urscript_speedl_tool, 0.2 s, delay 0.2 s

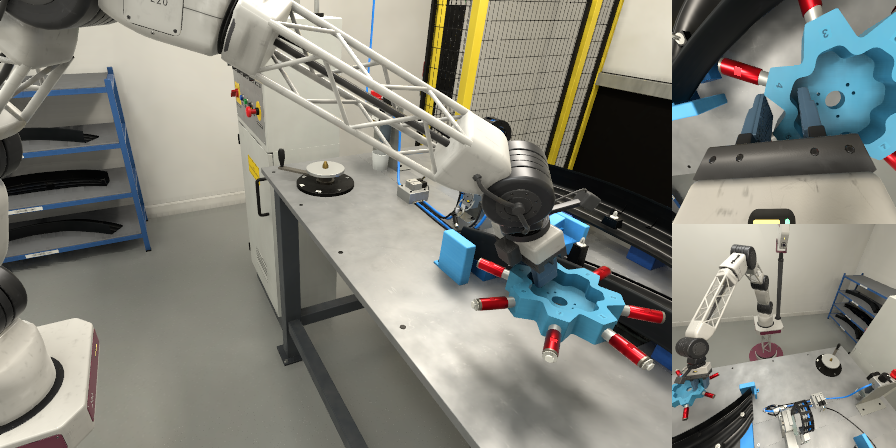R 338 390 560, 44 88 17, 35 0 -94, 34. Camera 545, 1 49 87, 100 -2 0

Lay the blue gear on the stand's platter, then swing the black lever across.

speedl(in_tool([-0.012, -0.235, -0.038, 0.07, -0.01, -0.16]), a=5)
rq_move(252)
